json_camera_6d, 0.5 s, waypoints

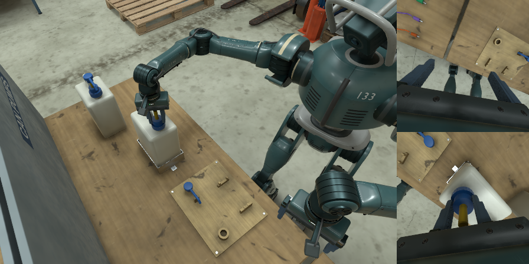R -154 -46 953, 4 62 78, -100 7 0, 37. L 253 236 611, 5 62 78, -74 -50 44, 110. Base. Camera 1718, -5 -62 -78
{"right": {"position": [-0.154, -0.046, 0.953], "rotation": [0.055, 0.781, -0.622, -0.998, 0.068, -0.002], "gripper": 0.037}, "left": {"position": [0.253, 0.236, 0.611], "rotation": [-0.667, 0.604, -0.435, -0.743, -0.502, 0.443], "gripper": 0.110}, "base": [0.000, 0.000, 0.000]}

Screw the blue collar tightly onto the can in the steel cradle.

{"right": {"position": [-0.153, -0.046, 0.954], "rotation": [0.038, 0.784, -0.620, -0.998, 0.060, 0.015], "gripper": 0.052}, "left": {"position": [0.254, 0.237, 0.611], "rotation": [-0.667, 0.604, -0.435, -0.743, -0.502, 0.443], "gripper": 0.110}, "base": [0.000, 0.000, 0.000]}
